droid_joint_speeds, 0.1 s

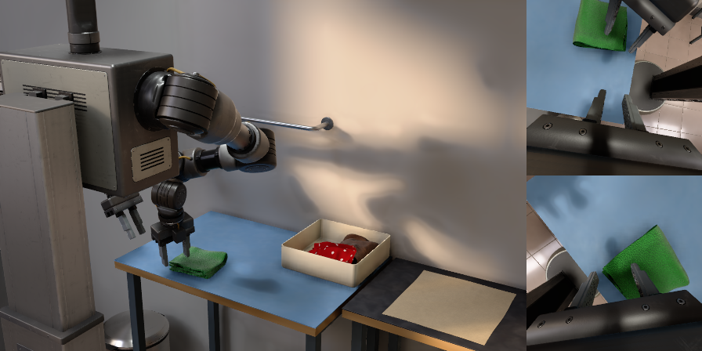R joints 62 -5 -110 98 -71 -42 120, 340 41 841, 19 11 -98, 93 -34 14, 58. L joints 64 50 -113 121 -30 -18 50, 333 183 884, 0 -50 -87, -100 0 -1, 30. Torso joints 877. Base. Camera -898 -1089 1640, 79 53 -32, 56 -83 -1

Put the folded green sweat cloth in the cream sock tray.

[-0.11, 0.00, -0.11, -0.18, 0.25, -0.11, -0.19, 0.47, -0.01, 0.00, 0.00, -0.01, 0.01, 0.01, -0.01, 0.73, 0.003, 0.000, 0.000, 0.00]
